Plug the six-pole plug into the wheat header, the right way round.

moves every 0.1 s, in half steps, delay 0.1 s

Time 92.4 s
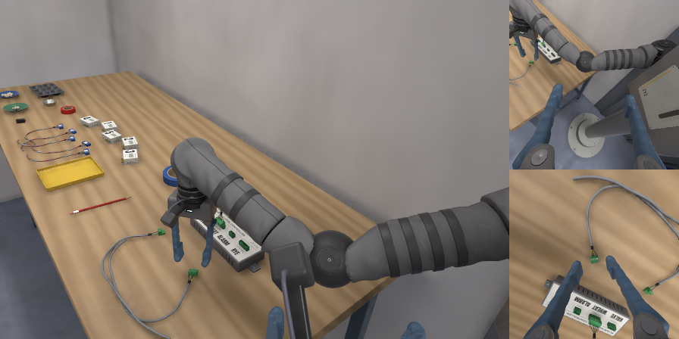C531 R470661410498600492402500520050e538617370 L526587312536553576593476472124e515614208

R500502500
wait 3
R500508500500500500493
R499518501499498499500
R500534503499496499500
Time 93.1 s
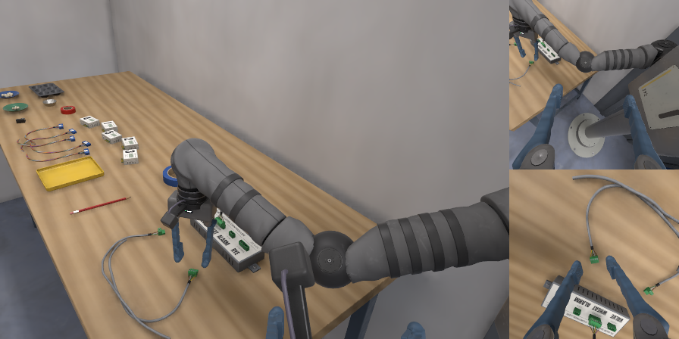C531 R470662410498600492402500520050e539617370 L526587312536553576593476472124e515614208

R500544503499494499500
R500546503
R501540501500496500500e513526515
R501530501
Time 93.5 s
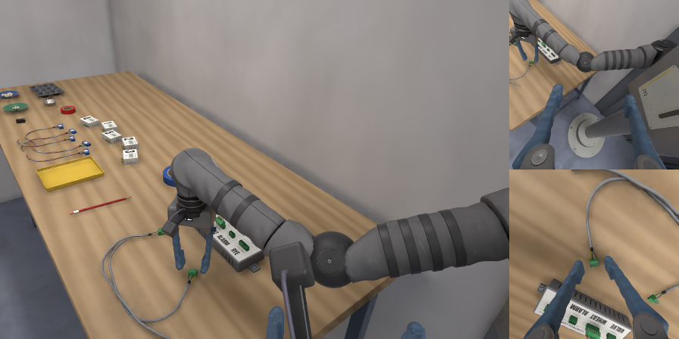C531 R470668410499600491402501517043e540619372 L526587312536553576593476472124e515614208

R500518500
hold
R500504500
R500502500
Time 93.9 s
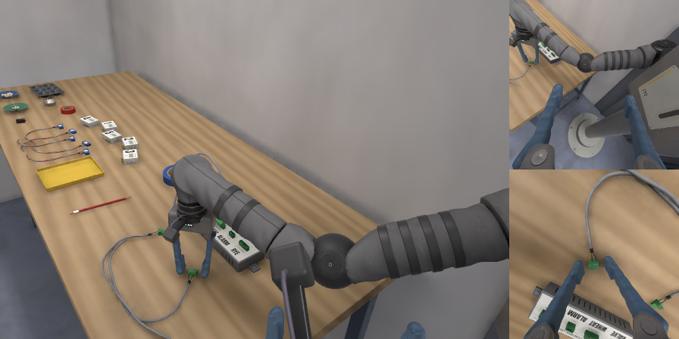C531 R470671410499600491401501517043e541622373 L526587312536553576593476472124e515614208

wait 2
R500500500500500500460
R500500500500500500460
R500500500500500500460
hold
R500500500500500500460
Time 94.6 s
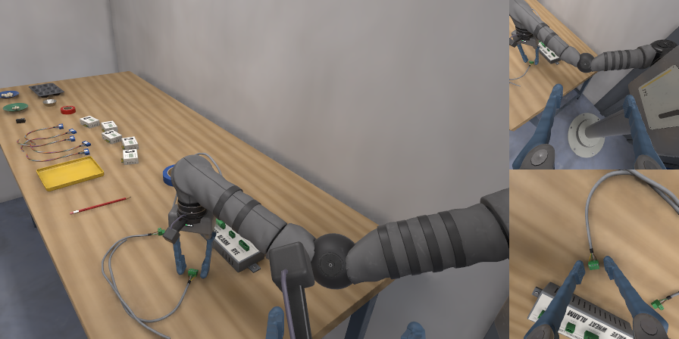C531 R470671410499600491401501517031e541622374 L526587312536553576593476472124e515614208

hold
hold
Re505508512
Re510516523
Re515520535
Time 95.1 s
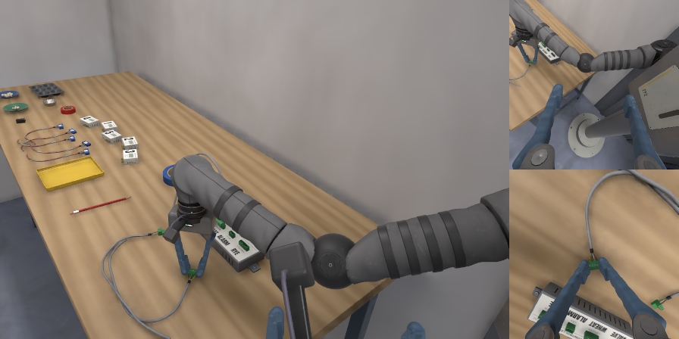C531 R470671410499600491401501517019e541622374 L526587312536553576593476472124e515614208

Re516520542
Re518518546
Re517516549
Re519514550
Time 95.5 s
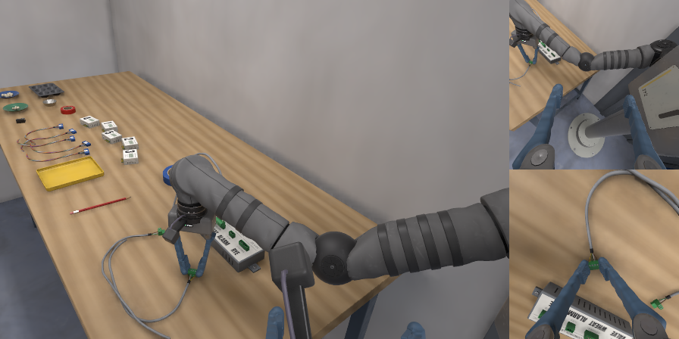C531 R470671410499600492401501517019e544625380 L526587312536553576593476472124e515614208

Re520510555
Re520506558
Re520502560
Re521498562
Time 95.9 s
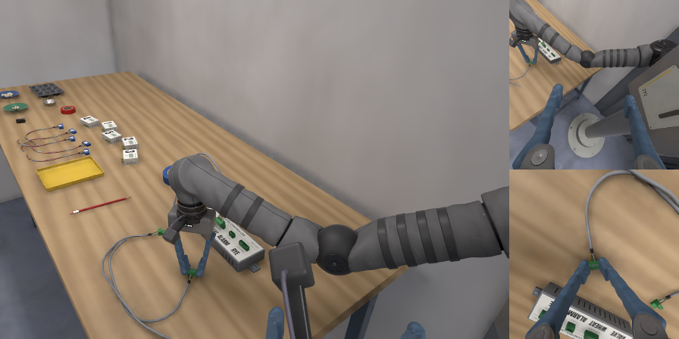C531 R470671410499600492401501517019e547627388 L526587312536553576593476472124e515614208

Re520492563
Re518486565
Re518480565
Re518476565
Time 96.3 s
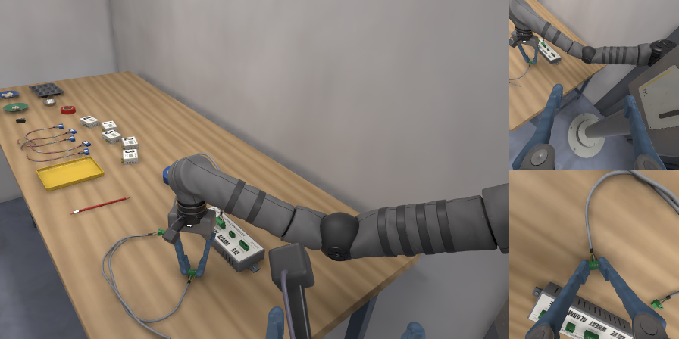C531 R470671410499600492401501517019e550626400 L526587312536553576593476472124e515614208

Re517470563
Re515464562
Re513460559
Re510456553
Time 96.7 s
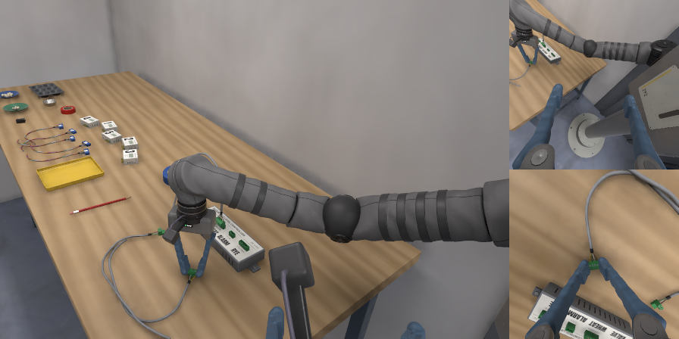C531 R470671410499600492401501516019e552622407 L526587312536553576593476472124e515614208

Re509454549
Re508450544
Re505448541
Re504446537
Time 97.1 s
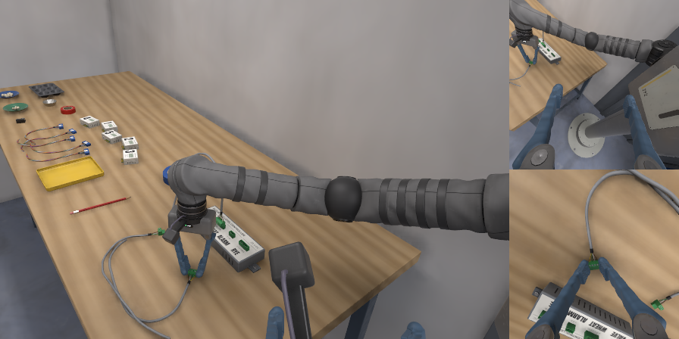C531 R470671410499600492401501517019e554615415 L526587312536553576593476472124e515614208

Re503446533
R507498499500506500500
R513494494500514500500
R528490483500526500500
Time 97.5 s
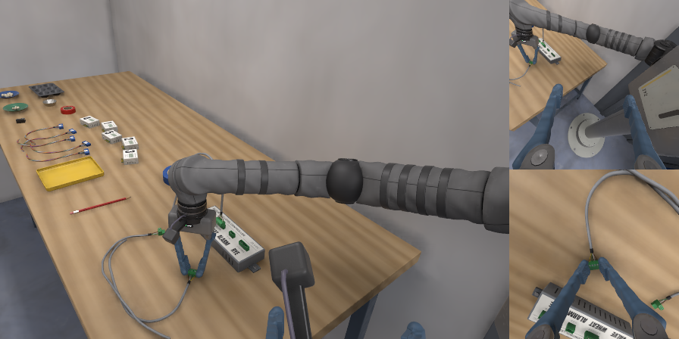C531 R471671410499600492402501518019e555606422 L526587312536553576593476472124e515614208

R538490471500536500500
R547492463500542500500e540496544
R546494456500544500500e533460548
R539498451497538500500e516410542
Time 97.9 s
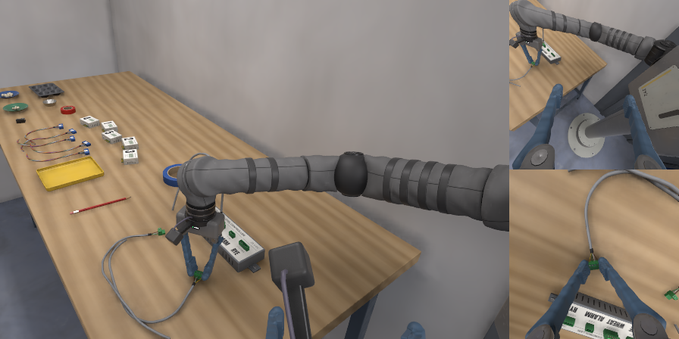C531 R475670407497600493406500534019e559606427 L526587312536553576593476472124e515614208

R530502459497534500500e500366530
R525506471496528498500e487348512
R522508483496528498500e480350493
R519506494499526499500e478366479
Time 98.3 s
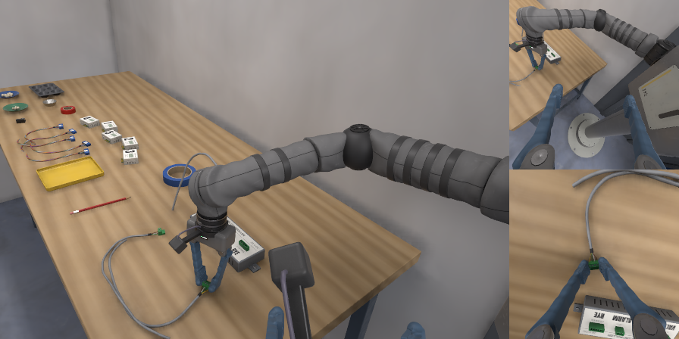C531 R481670398495600493415500553019e560584432 L526587312536553576593476472124e515614208

R513504496500524500500e479390471
R510502499500518500500e483420472
hold
hold
